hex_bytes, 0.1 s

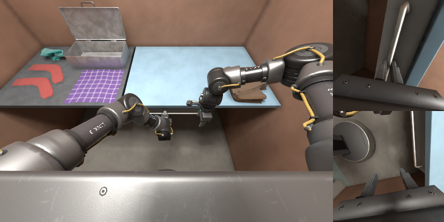R 195 610 334, 0 100 0, 0 0 100, 61. L -10 739 455, 1 39 92, 0 -92 39, 12. Base. Head 0 57. Camera 1506, 0 84 54, 100 0 0

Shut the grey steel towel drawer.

80080080080080080072D80180780F800800800FFF800800800800800
